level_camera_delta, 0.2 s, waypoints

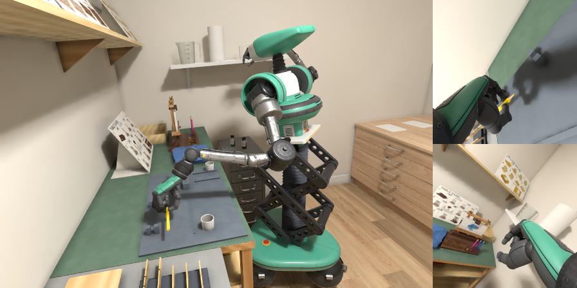R 183 71 1621, -50 86 8, -85 -50 15, 9, tips 15 29 125, 15 64 126, 7 43 74, -10 40 66, -22 39 60. L -210 505 724, 4 93 -35, 98 4 20, 0, tips 17 -35 106, 19 -55 108, 6 -43 67, -10 -41 59, -22 -41 54. Base. Camera 1315, -3 34 94, 100 8 0

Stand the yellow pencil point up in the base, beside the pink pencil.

R500500500t500500500i500500500m500500500r499500500l500499500 L500499500t500498499i500504498m500500500r500500500l501502500
